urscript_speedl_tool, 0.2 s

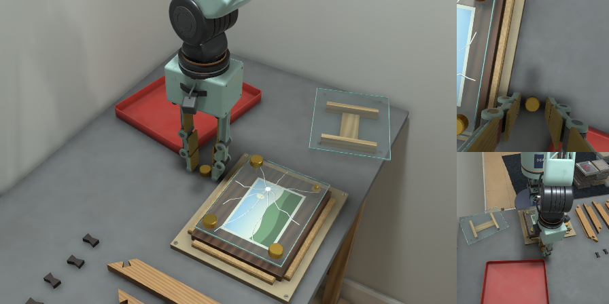R -30 779 815, 0 100 0, -90 0 44, 44. Camera 808, 2 68 74, 100 -2 0

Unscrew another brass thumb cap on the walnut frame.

speedl(in_tool([-0.005, -0.008, -0.061, 0.00, 0.00, 0.78]), a=5)
rq_move(191)
